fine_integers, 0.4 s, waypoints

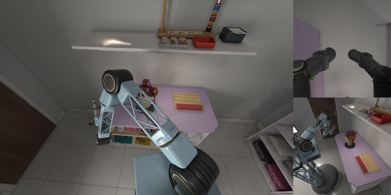R 632 485 180, 99 15 3, -1 -9 100, 23, tips 0 -24 176, 30 124 157, 0 22 178, -30 125 157. Base. Camera 18 191 937, 66 -10 -74, -15 -99 0
63197,48523,18024,11867,12578,13970,2299,0,-2435,17573,3034,12449,15707,0,2194,17798,-3034,12463,15693,0,0,0

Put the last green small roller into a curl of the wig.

76606,43071,17047,13886,16839,12599,3404,0,-3035,17573,3034,12373,15735,0,2794,17798,-3034,12454,15702,-3,0,-6
